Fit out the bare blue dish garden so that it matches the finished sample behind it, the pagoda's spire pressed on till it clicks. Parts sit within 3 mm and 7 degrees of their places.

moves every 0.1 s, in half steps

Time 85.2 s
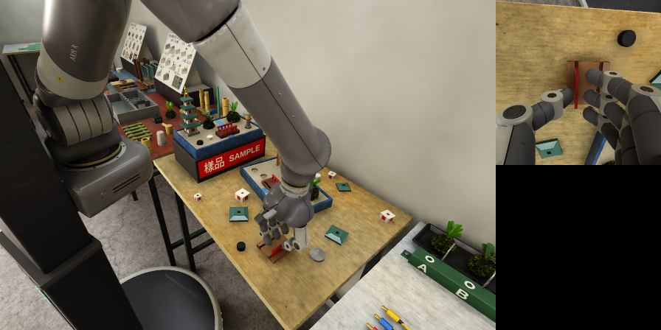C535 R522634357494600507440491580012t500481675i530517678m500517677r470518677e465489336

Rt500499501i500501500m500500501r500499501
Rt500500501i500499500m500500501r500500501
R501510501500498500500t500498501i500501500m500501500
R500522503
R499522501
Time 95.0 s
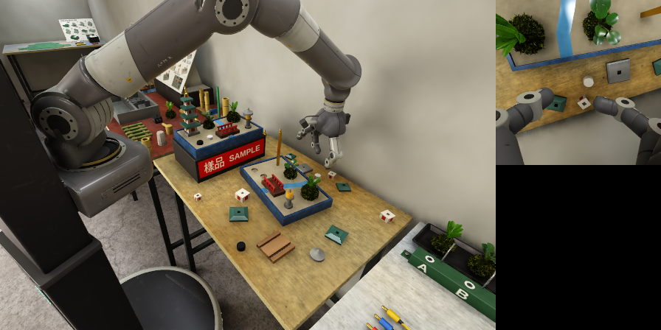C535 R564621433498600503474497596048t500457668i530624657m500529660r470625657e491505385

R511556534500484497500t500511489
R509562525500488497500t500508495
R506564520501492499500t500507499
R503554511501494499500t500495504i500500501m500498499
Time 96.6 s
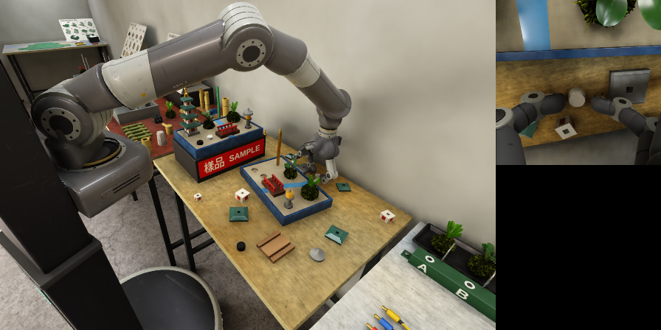C535 R566645440499600503463497593031t500471658i530622660m500526660r470625657e498522391

hold
Rt500504500i500503497m500496500
Rt500505500m500495500
Rm500495500
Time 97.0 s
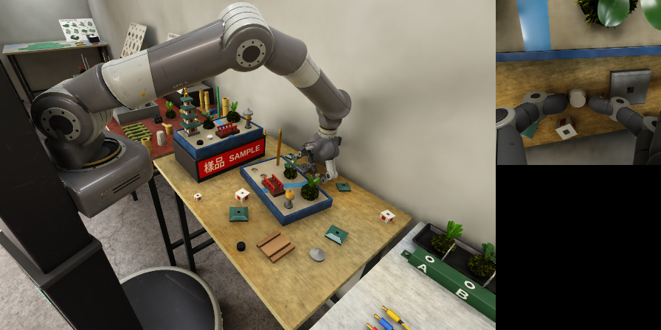C535 R566645440499600503463497593024t500475658i530621660m500522660r470625657e498522391

Rt500504500m500495500
Rm500495500
Rt500503500m500495500
Rt500504500m500495500
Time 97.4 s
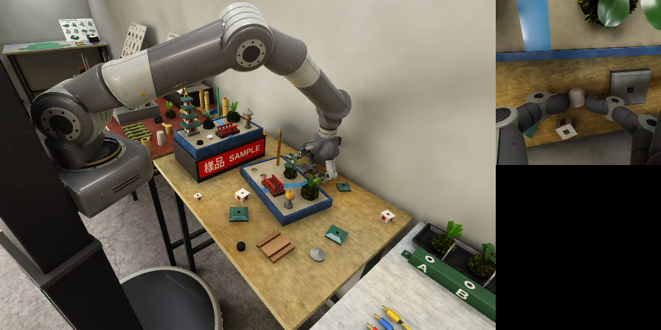C535 R566645440499600503463497593016t500478659i530621660m500517661r470625657e498522391

Rt500501500m500498500
Rt500501498i500502498m500497498r500498502
Ri500499500r500493506
Rt500502499i500498501m500495498r500493506
Rt500503499i500499501r500493506
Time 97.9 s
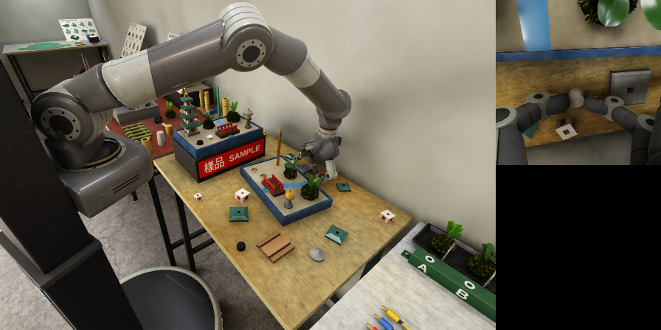C535 R566645440499600503463497593016t500477658i530616664m500517660r470620661e498522391

Ri500501499m500496499r500494505
hold
Ri500501499m500496498r500499501
Ri500497502
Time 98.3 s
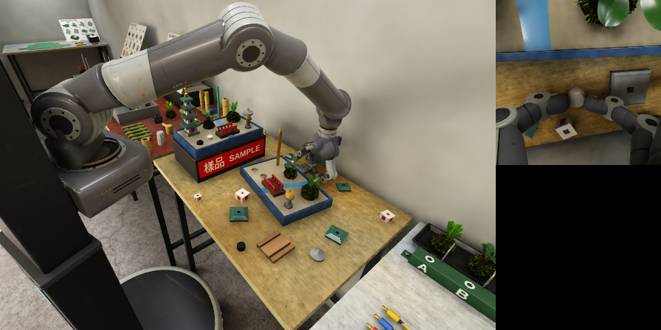C535 R566645440499600503463497593016t500477658i530617664m500517661r470615666e498522391

R500488500r500502499
R499472499
R494444489500494500500i500497502
R490422479500486500500
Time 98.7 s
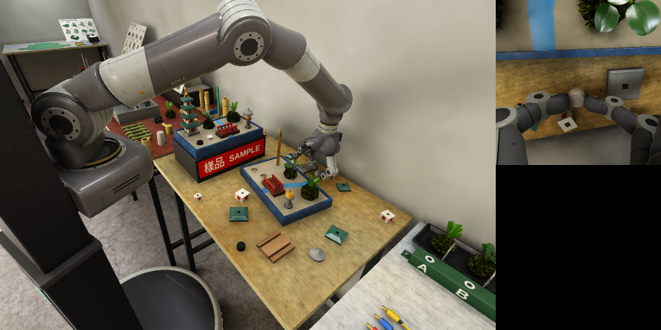C535 R565638439499600503461497592016t500477658i530613666m500517661r470615666e496518389

R480408460500472500500
R467408439500460500500
R457420424499446501500
R449436421499436501500e459436428
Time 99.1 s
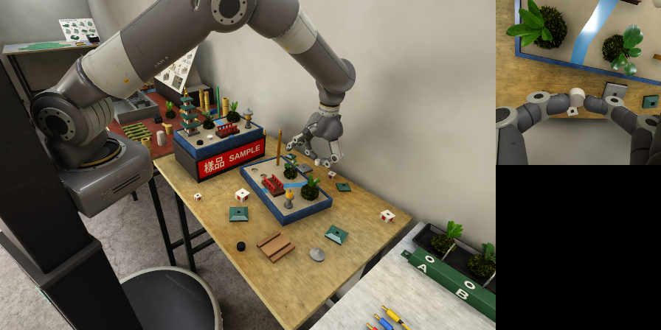C535 R558619427499600502436498576016t500477658i530612667m500517661r470614666e488501378

R443458432500432503500
R439476445499432501500
R436492465499430501500
R432502483499430501500
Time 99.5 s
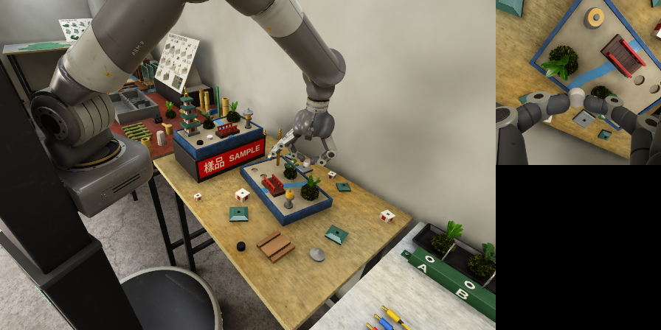C535 R545613415498600501406498533016t500477658i530612667m500517661r470614666e479490366

R431510502499430501500
R428516519499432501500
R425520541500432503500
R422524555500432503500
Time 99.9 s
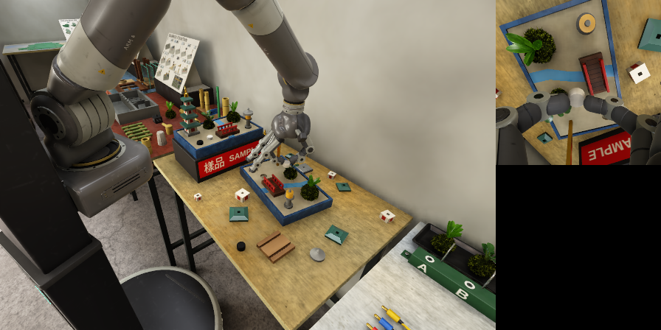C535 R529616420497600499402497480016t500477658i530612667m500517661r470614666e475487365

R428538561500438500500e514512520
R438552560500448500500
R456562544501464501500
R476566524500480500500
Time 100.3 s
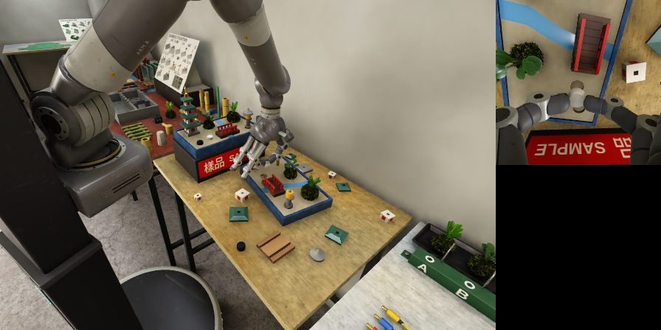C535 R516627432498600498418497443016t500477658i530612667m500517661r470614666e480491370

R490552510
R496532504
R499514501501500501500
hold
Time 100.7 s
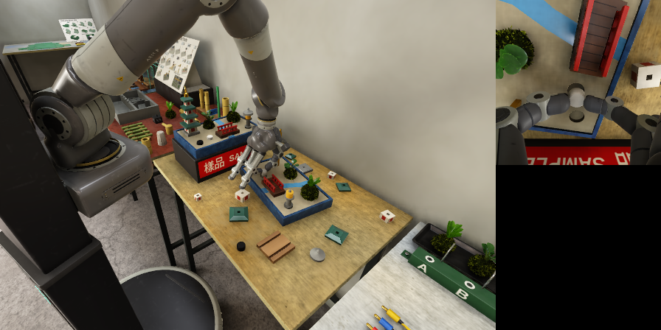C535 R514635433497600498420497440016t500477658i530612667m500517661r470614666e484496373

R501500499
hold
hold
R500506500
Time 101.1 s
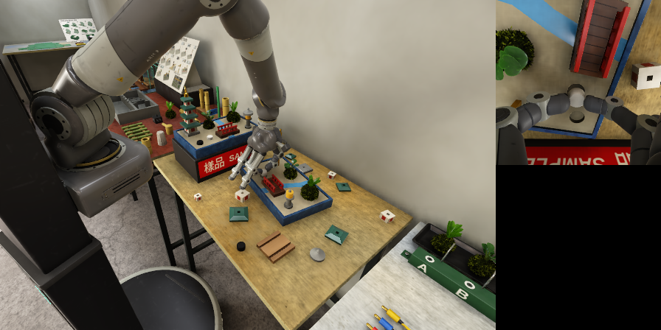C535 R514635433497600498420497440016t500477658i530612667m500517661r470614666e484496373

R501514499
R501516499
R500512500t500502499i500499501m500497498
R500508500t500501500i500499500m500499500r500501500
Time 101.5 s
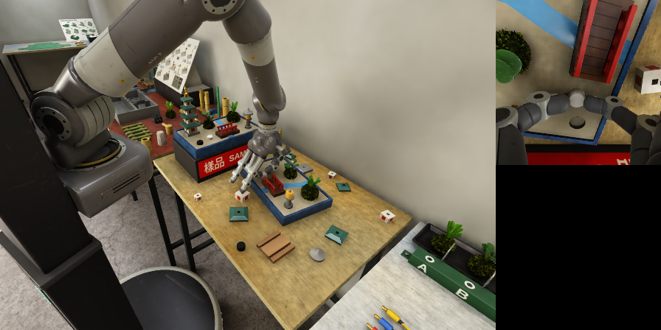C535 R514639433497600498420497440016t500477658i530611667m500517660r470614666e486498374

R500504500t500499500i500500499m500501500
Rt500498500i500501499m500502500
Rt500496500m500504500r500499501
Rt500492500i500505497m500510500r500503498
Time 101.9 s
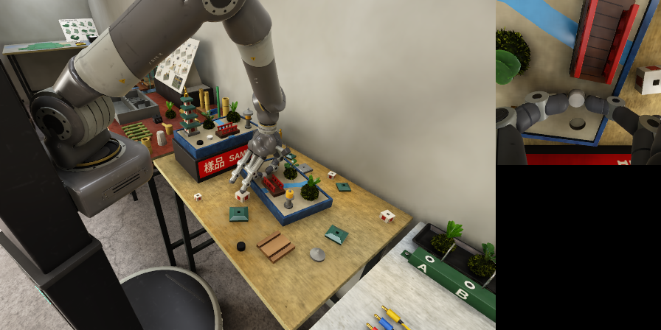C535 R515639433497600498420497440021t500475658i530612666m500519661r470615665e486498374

Rt500495500i500508494r500506495
Ri500509493r500507494
Ri500508494r500505496
R499498499t500501500i500505496m500500499r500508493
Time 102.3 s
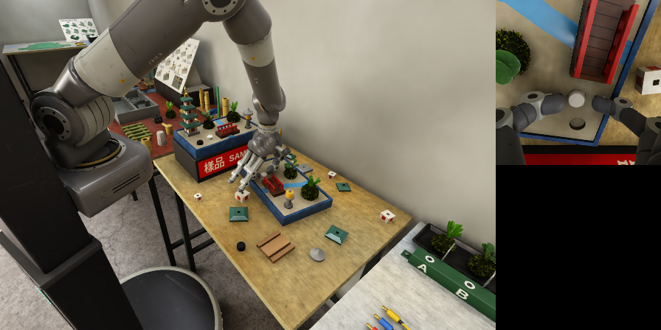C535 R514639433497600498420497440033t500471658i530623658m500527661r470619662e486498374

R497484494499502499500r500505496
R494466489500508500500i500500499m500499500r500504496
R482452465503520500500i500504497
R467450436504534501500
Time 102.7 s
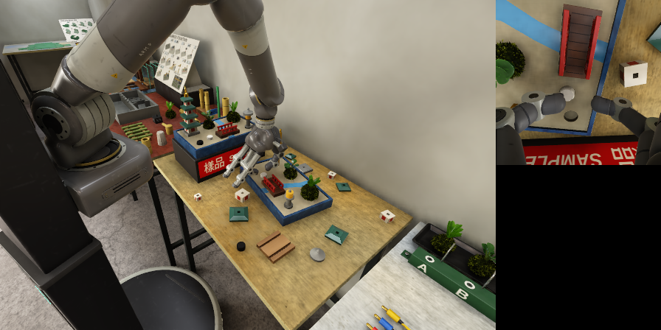C535 R511631427498600499414498450031t500472658i530623659m500526660r470624658e480492370

R455470410504548501500i500504497
R446498395504556501500e439456442
R442524391506560500500e452470449
R443540393507560501500e466480463
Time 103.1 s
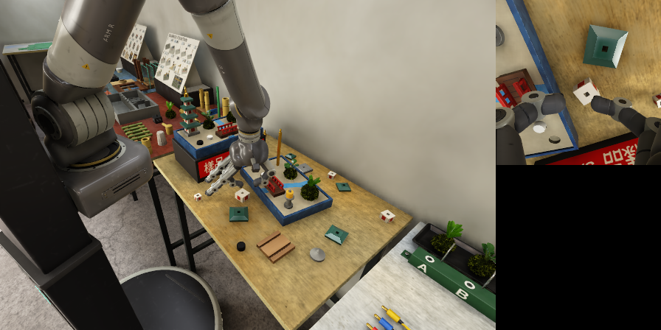C535 R499632405499600505400499491031t500472658i530624657m500526660r470625657e467481359

R450542391506558500500e473486473
R459536386504560499500e473488473
R477522378504560499500e469490460
R496510377504560499500
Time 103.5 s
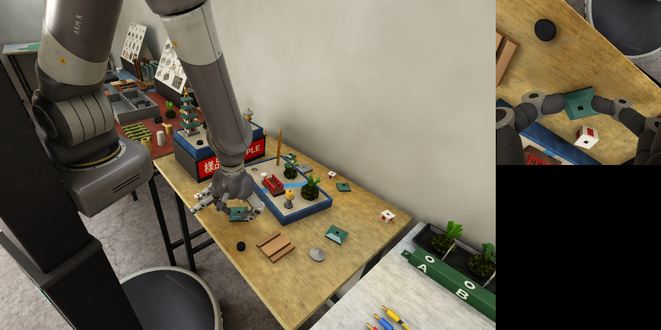C535 R492639379503600509407500536031t500472658i530624658m500526660r470625657e461479352

R511504390504552499500
R521500411501540499500
R521504439499526499500
R514508466499514499500
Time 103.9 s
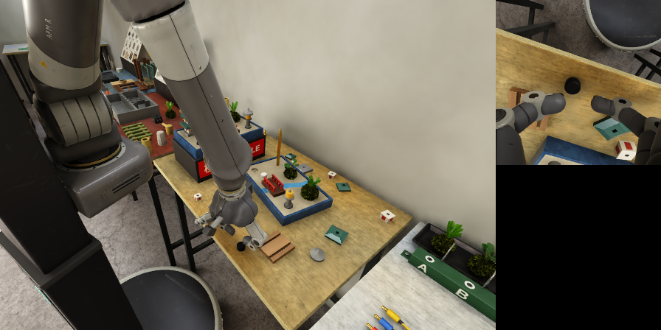C535 R495640362507599509420500561031t500472658i530624658m500526660r470625657e455480340

R507506484499506499500
R501502496500502500500
hold
hold
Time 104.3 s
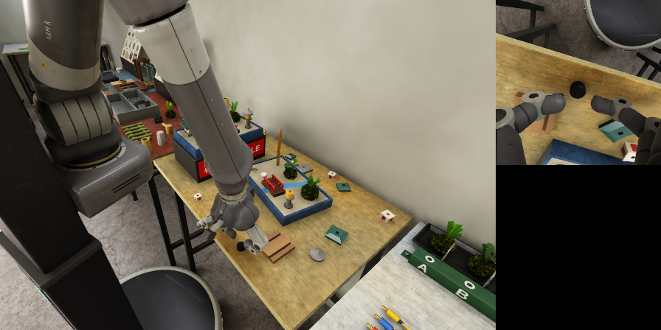C535 R496640361507599509422500562031t500472658i530624658m500526660r470625657e455480339

R500510500
R499522501
R500522500
R500514500
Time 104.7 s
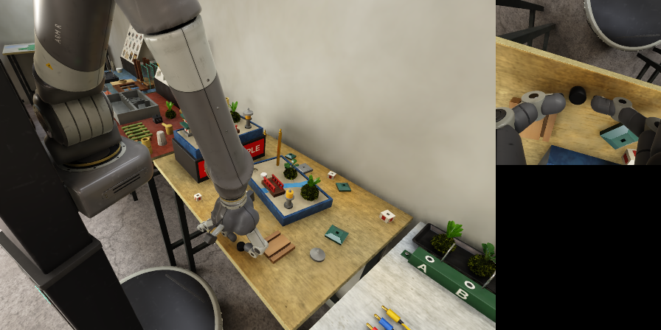C535 R496644361507599509421500562031t500472658i530624658m500526660r470625657e459482340

R500508500
R500502500
hold
Rt500504500m500496500
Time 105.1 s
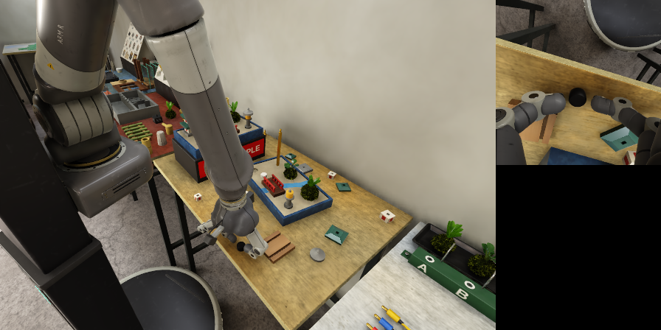C535 R495645361507599509421500562030t500472658i530624658m500526660r470625657e460483341

Rt500505500m500495500
R500502500m500495500
Rt500504500m500495500
Rm500495500
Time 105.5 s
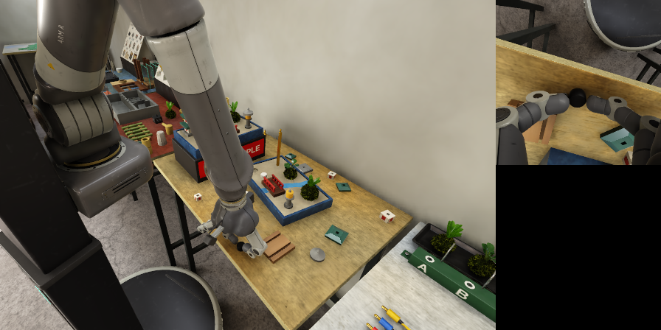C535 R495645361507599509421500562019t500477659i530624658m500519660r470625657e460483341

Rt500503500m500495500
Rt500504499m500495500
Rt500500499m500498499
Rt500501498i500498502m500497498r500495504
Ri500496504r500493506
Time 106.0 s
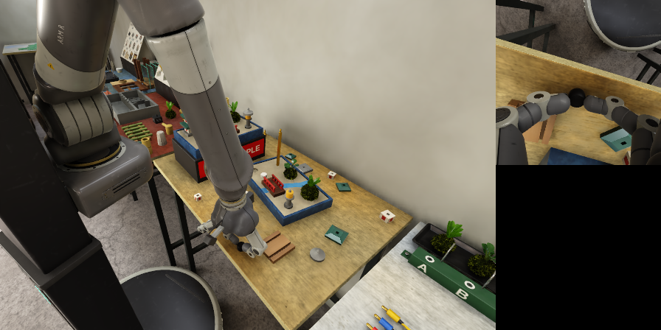C535 R495645361507599509421500562016t500477658i530623659m500517660r470622659e460483341

Rt500503498i500495504m500496498r500493505
Rt500503499i500496503r500494505
Ri500496503r500494504
R500498500i500495504r500495504
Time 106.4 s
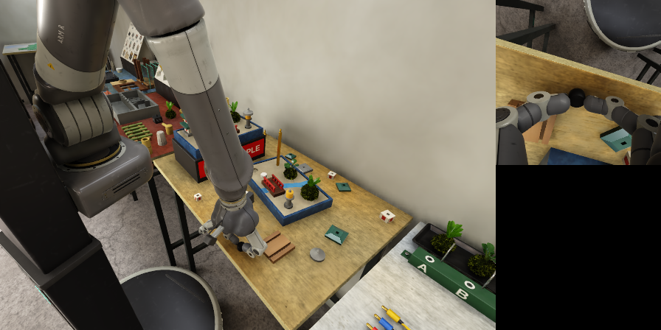C535 R495645361507599509421500562016t500478658i530617663m500517660r470614665e460483341

R500486503i500495504r500496503
R500470508
R503454528
R507442555500502500500
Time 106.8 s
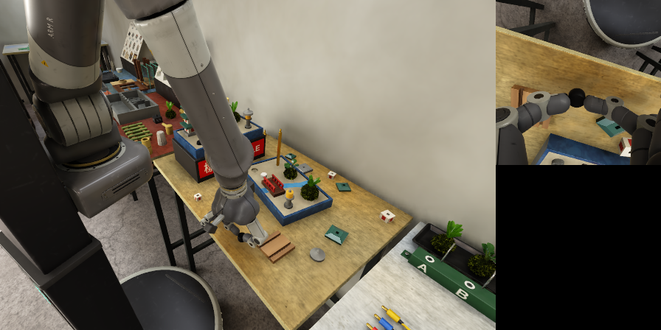C535 R496637365507599509422500562016t500478658i530613667m500517660r470611667e455479342

R510448589500508500500
R513460612500512500500
R514468622500520500500
R514470619500530500500
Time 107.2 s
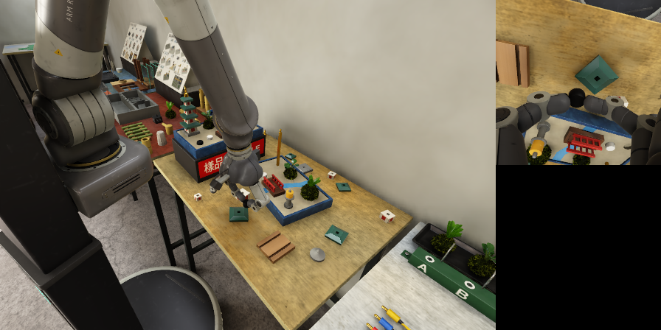C535 R500628389509599507431501572016t500478658i530613667m500517660r470611667e453473358

R512474607501538501500
R510478595503544500500
R510480589501550499500
R510480586500556500500
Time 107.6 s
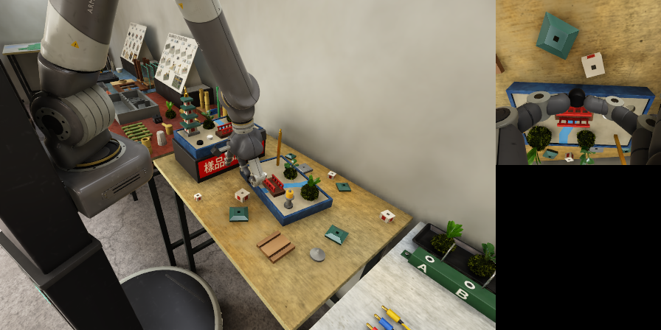C535 R502623411511599504461501592016t500478658i530613667m500517660r470611667e453470375

R509480582501558501500
R509480579503564500500
R509480579501568499500
R509486579500572500500
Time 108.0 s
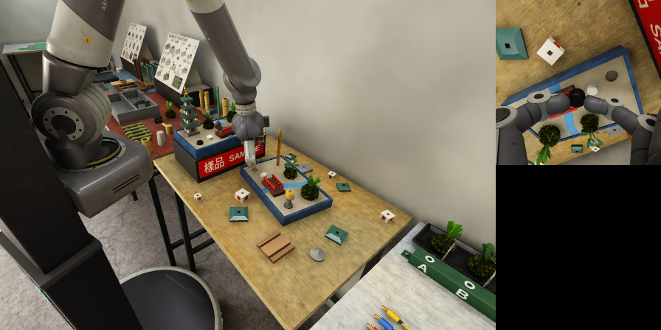C535 R505619428512599499511500599016t500478658i530613667m500517660r470611667e452470389

R509492574500572500500
R509512562500564500500
R507532552500554500500
R504556538500540500500
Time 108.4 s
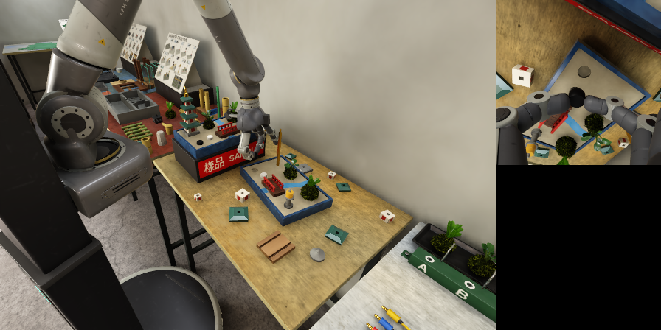C535 R507623441509599493554501584016t500478658i530613667m500517660r470611667e455475403

R503572523501526499500
R501564510501512499500
R500542503501504499500
R500520500
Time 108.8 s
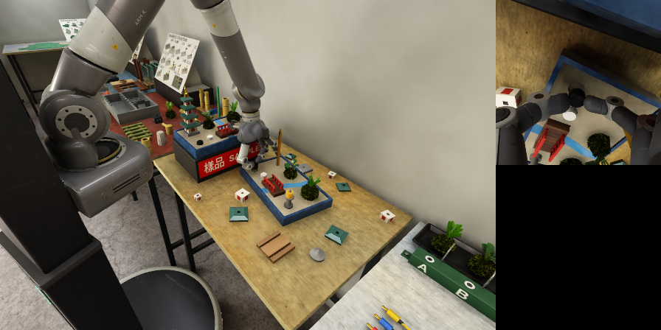C535 R507635444509599492562500578016t500478658i530613667m500517660r470611667e462483411

hold
R500500500
R500500500
hold
R500506500
